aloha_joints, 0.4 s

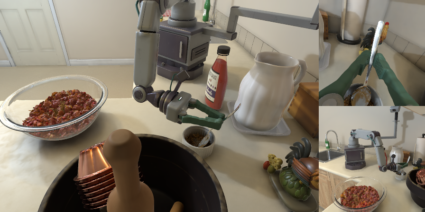R joints -23 85 79 100 84 15, 360 387 118, -22 97 -5, 98 22 2, 7. Camera 732 530 432, -60 -54 -59, -67 74 1
[-0.408, 1.475, 1.373, 1.737, 1.465, 0.266, 0.07]

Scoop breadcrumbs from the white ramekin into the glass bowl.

[-0.396, 1.390, 1.459, 1.683, 1.323, 0.268, 0.00]
